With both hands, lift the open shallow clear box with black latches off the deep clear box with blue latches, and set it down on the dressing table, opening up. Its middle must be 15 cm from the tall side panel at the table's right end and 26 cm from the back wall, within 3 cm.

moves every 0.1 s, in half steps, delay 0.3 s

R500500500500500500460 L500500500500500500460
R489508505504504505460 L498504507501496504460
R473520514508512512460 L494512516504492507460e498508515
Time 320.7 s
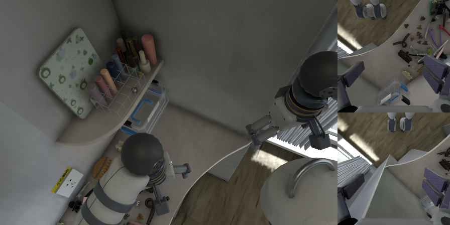C561 R553636308500600500405500470120e613609300 L482651283500600500405500470120e447624234

R448534530514526521500e501516516 L491522532506484515500e500510523
R427544542517540530460e497526526 L484530544511478522460
R413548553518554540460e496536535 L482532551514472525460
R410544556516562545460e492540538 L482530553518472524460
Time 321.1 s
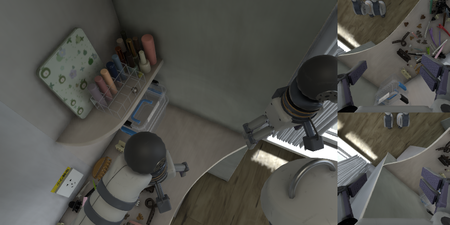C561 R550638309495600504403496476102e613610300 L482652286497600502406497467102e447624236

R411538558508568550460e491536532 L482526553519472523469
R411534560503572553466e490526522 L482524553519472523500
R414528563498572557500 L484520553521472523500
R415526565492572559500 L486520552521474523500
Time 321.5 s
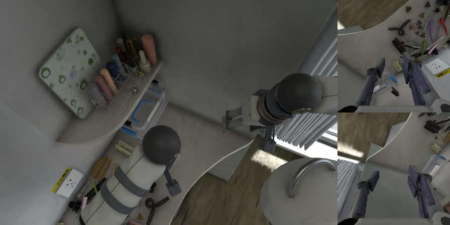C561 R533648320475595521405472511053e612616306 L478658296479598508415486449034e449624241

R417524566485572563500 L486518552523474522500
R418522568480572566500 L486514552525474522500
R420520569472572569500 L488510551527476521500
R423518573467570570500 L489508549527476521500
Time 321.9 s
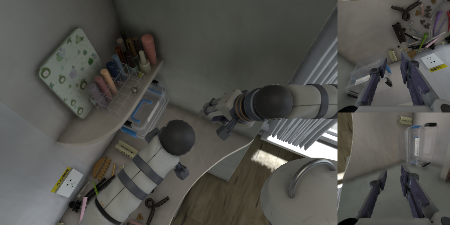C561 R516653332456582536437443553031e608620310 L475662306462591515429482432031e453622246

R428518573463566572500 L491506548529478521500
R430520575459564573500 L491504548529478521500
R434522572456560571500 L493502546528480519500
R441524568455554566500 L495500541528482517500
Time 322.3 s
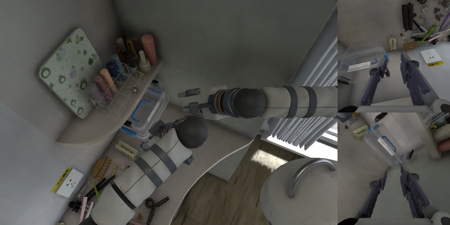C561 R500658346442567546499443582031e602625313 L473665316446581522444485418031e458621252

R452522556460544556500 L499498534523486514500
R465520544467534543500 L500498527518490511500
R479514527479520527500 L501498516512494507500
hold
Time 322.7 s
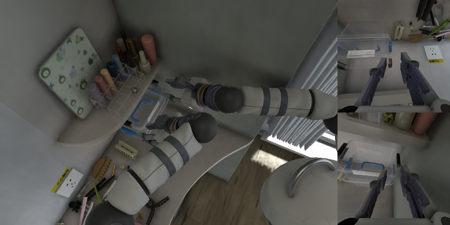C561 R488662360434554552551481584031e593634316 L471665325433569528457496410031e463620258

R497500505
hold
hold
L485504506
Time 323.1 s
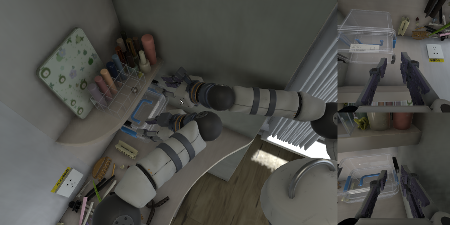C561 R484664364432550553562500579031e588640316 L472665328429564530461500408031e466620261

L470508513
L455514517498502499500
L450516521
L460522518500502500500
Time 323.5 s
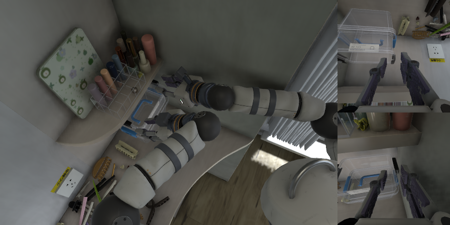C561 R484664364432550554562500579031e588640316 L470665328429564530461500408031e466620261

L471528515
L482526510
L490520507
L495512504
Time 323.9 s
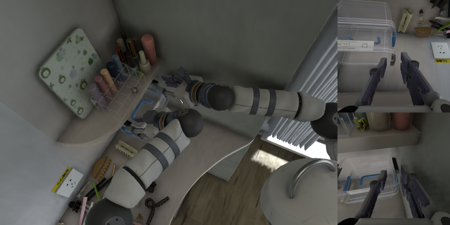C561 R484664364432550554562500579031e588640316 L461669332430565530460500408031e462623260

hold
hold
L501500502500502500478
hold
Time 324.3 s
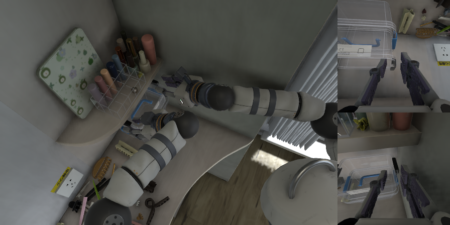C561 R484664364432550554562500579031e588640316 L459672333430564531460500408031e461625261

L500500500500500500500
hold
hold
hold
hold
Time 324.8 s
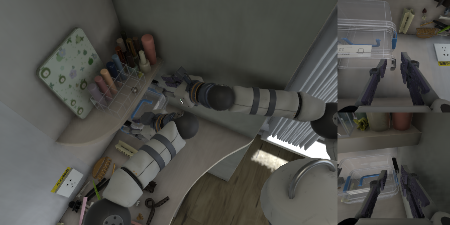C561 R484664364432550554562500579031e588640316 L459672333430564531459500409031e461625260

hold
L501500502500500500496
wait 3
L499494504493502504500
L499488504489502505500
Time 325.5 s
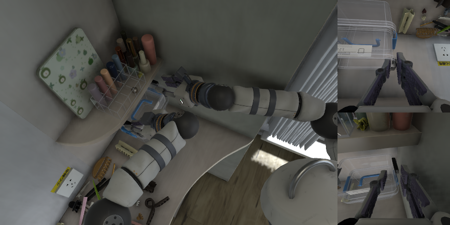C561 R484664364432550554562500579031e588640316 L459672333430564531459500409013e461625261

L494490495491502505500
L489496484497502503500
L488500481
L489502483
L493500490498500501500
